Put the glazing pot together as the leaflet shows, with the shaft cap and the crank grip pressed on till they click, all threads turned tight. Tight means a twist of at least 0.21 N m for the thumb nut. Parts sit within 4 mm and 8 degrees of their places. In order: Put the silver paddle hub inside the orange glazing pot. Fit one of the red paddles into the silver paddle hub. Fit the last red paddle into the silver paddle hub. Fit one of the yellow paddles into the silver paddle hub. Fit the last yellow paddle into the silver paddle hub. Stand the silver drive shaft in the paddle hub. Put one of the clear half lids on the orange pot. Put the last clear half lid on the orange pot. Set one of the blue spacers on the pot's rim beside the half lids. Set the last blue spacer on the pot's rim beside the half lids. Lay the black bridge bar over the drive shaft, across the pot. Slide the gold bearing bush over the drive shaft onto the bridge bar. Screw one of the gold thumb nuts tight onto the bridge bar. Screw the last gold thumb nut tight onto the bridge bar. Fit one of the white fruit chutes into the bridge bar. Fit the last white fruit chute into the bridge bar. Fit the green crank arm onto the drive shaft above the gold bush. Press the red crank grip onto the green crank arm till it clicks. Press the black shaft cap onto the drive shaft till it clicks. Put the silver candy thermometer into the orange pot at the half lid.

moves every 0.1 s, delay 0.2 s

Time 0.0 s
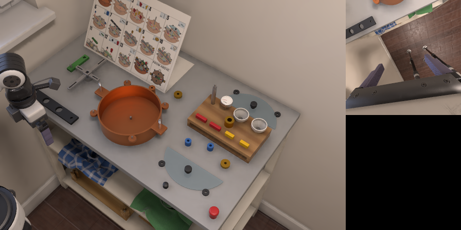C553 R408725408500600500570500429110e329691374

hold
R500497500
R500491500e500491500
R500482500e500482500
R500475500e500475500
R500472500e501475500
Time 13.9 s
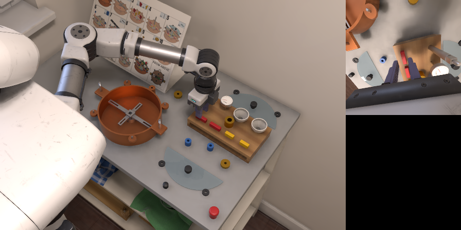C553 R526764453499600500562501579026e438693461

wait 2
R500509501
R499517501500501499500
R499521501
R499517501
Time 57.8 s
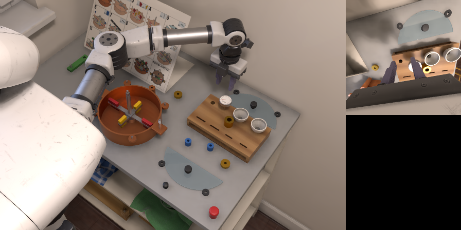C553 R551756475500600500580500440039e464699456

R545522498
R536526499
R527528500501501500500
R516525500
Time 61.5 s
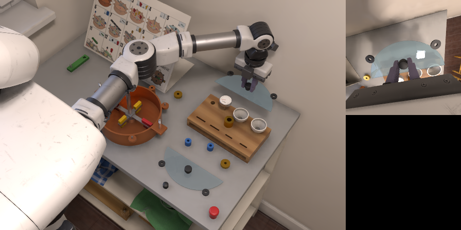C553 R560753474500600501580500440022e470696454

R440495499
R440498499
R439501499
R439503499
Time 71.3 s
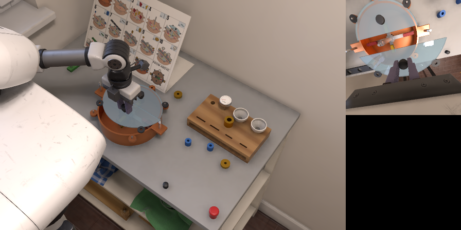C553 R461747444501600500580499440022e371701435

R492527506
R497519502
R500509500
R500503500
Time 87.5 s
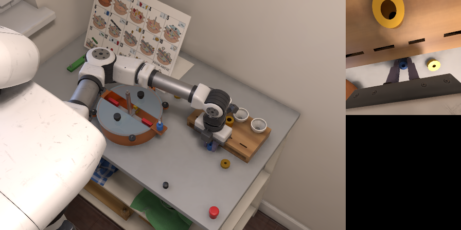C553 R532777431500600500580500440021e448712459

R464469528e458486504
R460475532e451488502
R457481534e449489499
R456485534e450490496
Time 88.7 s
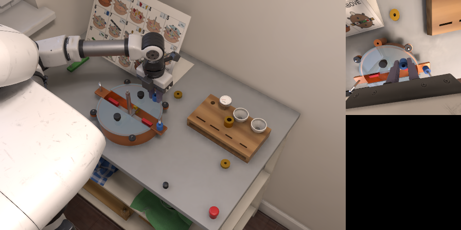C553 R482756465500600500580500440021e393700451

R447487519e462497474
R446488518e463497472
R446488518e465496471
R447491517e470496472
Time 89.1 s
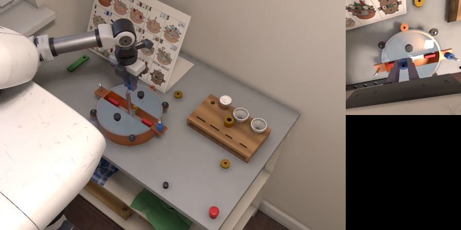C553 R461750473500600500580500440021e377699440

R453498515e476502476
R461505512
R475511508
R488514503
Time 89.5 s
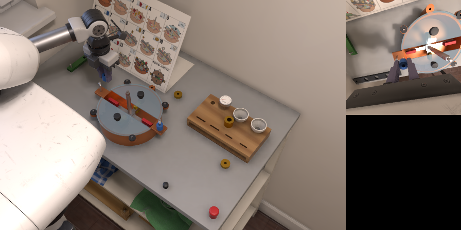C553 R442749479500600500580500440021e367699430

R497509501
hold
hold
hold
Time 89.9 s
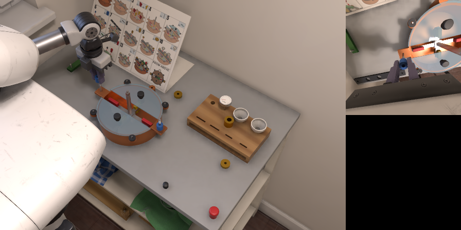C553 R439752480500600500580500440021e365701428

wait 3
R501502501
R501504501500499500500
R501505501
R500505500
R500505500
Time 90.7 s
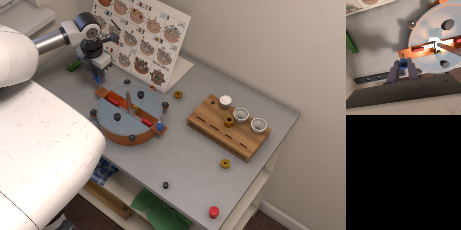C553 R439753480500600500580500440021e365701429

R500505500
R501509501497500502500
R501513501495500504500
R501511501
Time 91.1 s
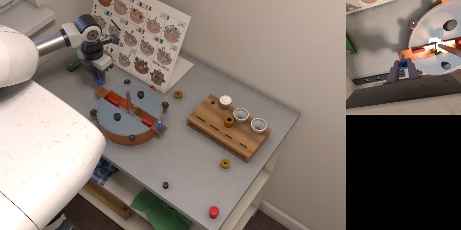C553 R439755480500600500580500440021e366702429

R500506500499500501500
hold
R500502500
R499501499
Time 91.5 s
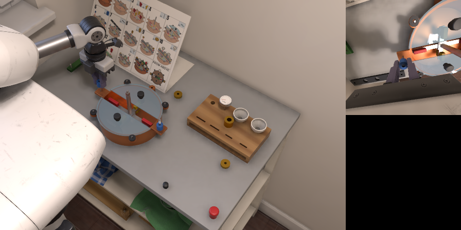C553 R439759480496600495580500440021e368703431

R499501499501500499500
hold
hold
R500507500502500499500
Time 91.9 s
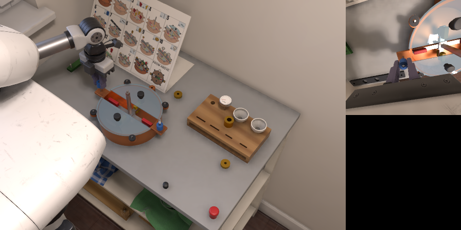C553 R439759480497600496580500440021e367703430

R500514500504500497500
R500517500
R500515500
R500510500
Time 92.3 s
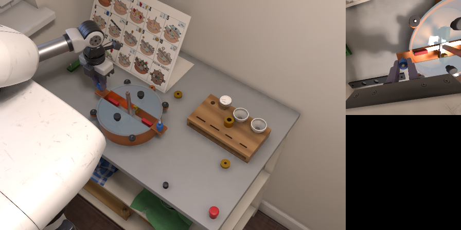C553 R439763480500600500580500440021e365706428

hold
hold
R500500500500500500513
hold
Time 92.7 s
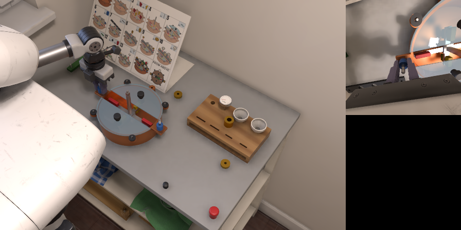C553 R439766480500600500580500440021e365707428

hold
hold
hold
hold
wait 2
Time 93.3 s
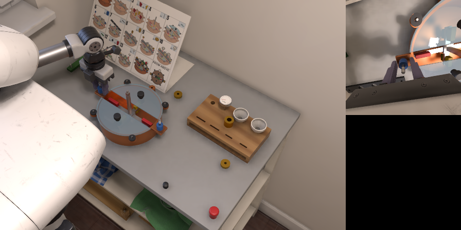C553 R439766480500600500580500440034e365707428

R500491500
R499480501500499500500
R493467503500494500500
R484463506500486500519
R469477513500474500500
R457497517500463500500e487501483
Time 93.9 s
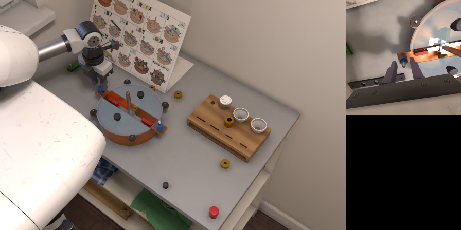C553 R436755481500600500585500448034e364701427

R449514516500457500500e485511478
R448520512500455500500
R447523505500455500500
R447525498500455500500
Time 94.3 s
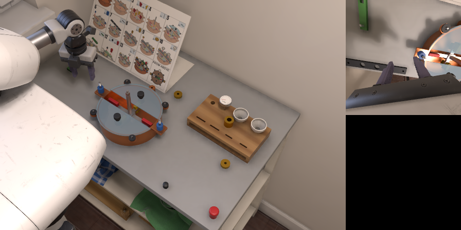C553 R417757487500600500600500501053e358703419

R448524491500456500500
R451524487500458501500
R458525486500464501500e489515470
R467525488500471500500e492516474
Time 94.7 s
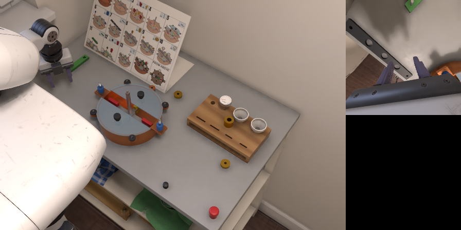C553 R396767484500600500581500558053e352708406

R480521492500482500500e496515483
R490516496500491500500e499509493
R497509499
hold
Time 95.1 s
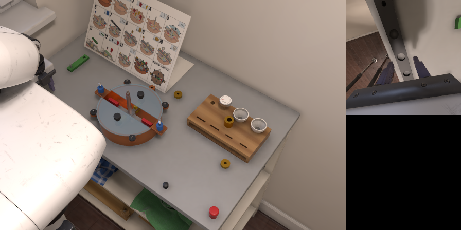C553 R387775481500600500561500579053e350714399

R500500500500500501500
hold
hold
hold
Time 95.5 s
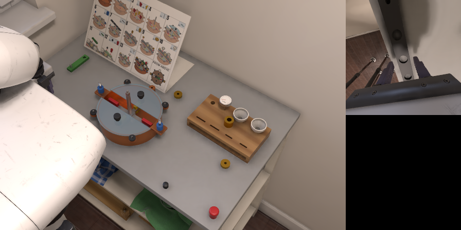C553 R387777480500600500560500580053e350714399

R500507500
R500513500
R500515500
R500512501
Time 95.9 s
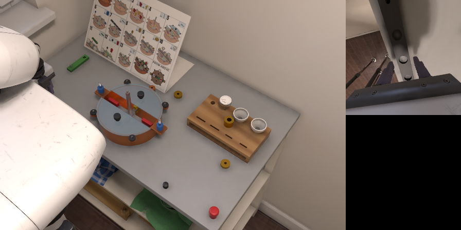C553 R386779480500600500560500580053e350715399

R500508500
hold
R500500500
R500500500500500500460
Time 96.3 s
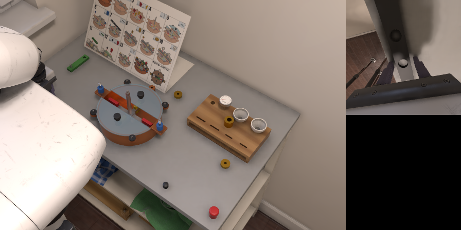C553 R387783481500600500560500580053e350716399

R500500500500500500460
R500500500500500500460
hold
R500500500500500500460
R500500500500500500462
hold
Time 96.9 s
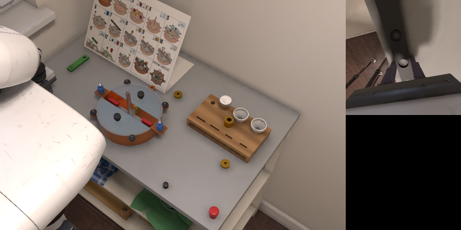C553 R387783481500600500560500580038e350716399

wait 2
Re498488501
Re498479504
R500499500e498475504
R501491497e497480498
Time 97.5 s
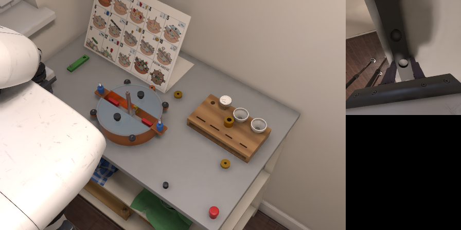C553 R387783481500600500560500580037e350712400

R502481492
R508469483
R517463476
R529463472
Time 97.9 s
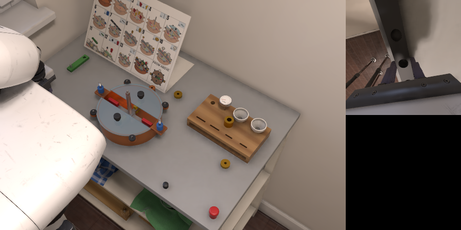C553 R388776477500600500560500580037e348705398

R540467473
R547471475
R550473477500500499500
R551474480e507491519
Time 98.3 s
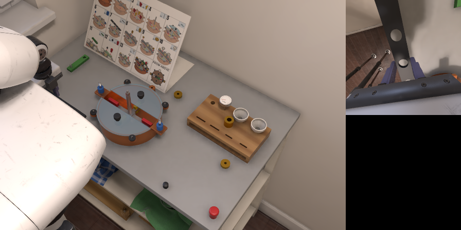C553 R402762467499600500560500580037e348697396

R553474483
R554474487
R555475490
R555474494
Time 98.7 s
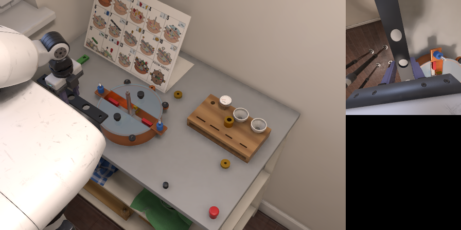C553 R423752460500600501560500580037e352692405

R555475498
R555476501
R556477503
R553483503
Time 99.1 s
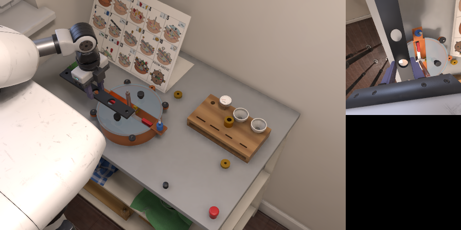C553 R448741459500600500560500580037e363685423

R547492503
R531503502
R516510501
R504509501
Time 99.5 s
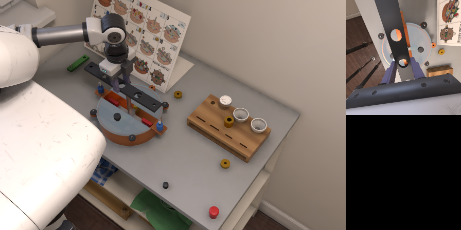C553 R464738460500600500560500580037e377681437

R501504500
hold
hold
hold
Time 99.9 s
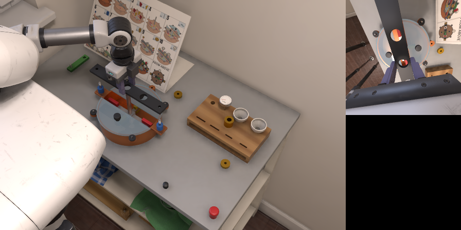C553 R465741460500600500560500580037e378682438

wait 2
R499502501500500501500
R499504501
R499509501
R500514500
R500522500
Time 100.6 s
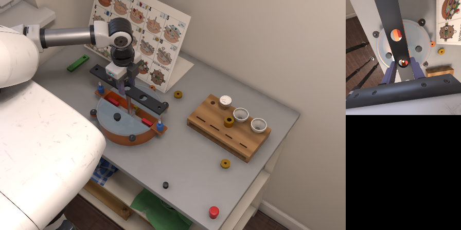C553 R465743460499600500560500580037e378682439

R500526500
R500524500
R500518499
R500512499
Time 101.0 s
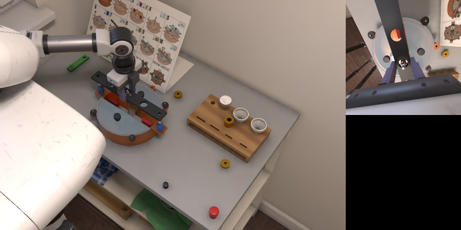C553 R465753460499600500560500580037e378687440

R500509500
R500510500503500498500
R499512499505500496500
R499510499
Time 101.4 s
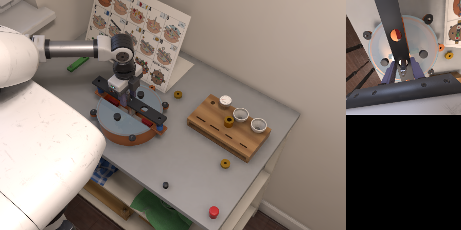C553 R465757460500600502560499580037e377689440

R499505500
R500503501
R501501501
R501501502
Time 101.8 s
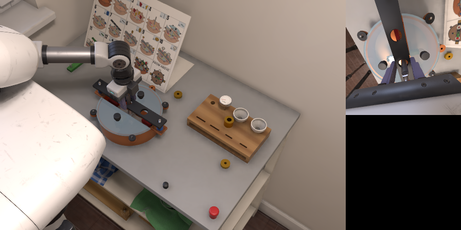C553 R465760460503600505560494580037e376691438

R501501502499500501500
R500502501497500503500
R500503500497500503500
R500504500498500502500
